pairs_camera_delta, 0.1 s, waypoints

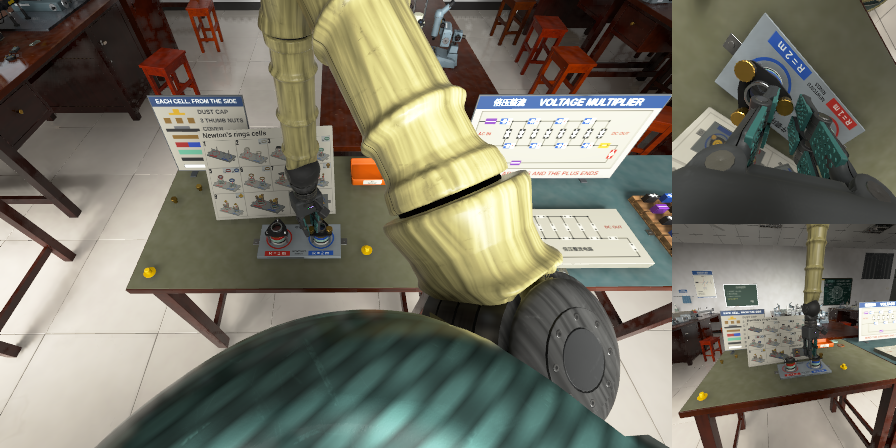R -81 5 927, 1 60 80, -88 39 -28, 23. Base. Head -38 54. Camera 833, 0 -59 -81

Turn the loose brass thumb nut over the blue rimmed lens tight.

position x=+4 y=+3 z=-2 rotation rx=+0.2 ry=+0.1 rz=+0.1 | base forward=+0 left=+0 turn_left=+0.0 | head pan=+0.5 tilt=-0.3
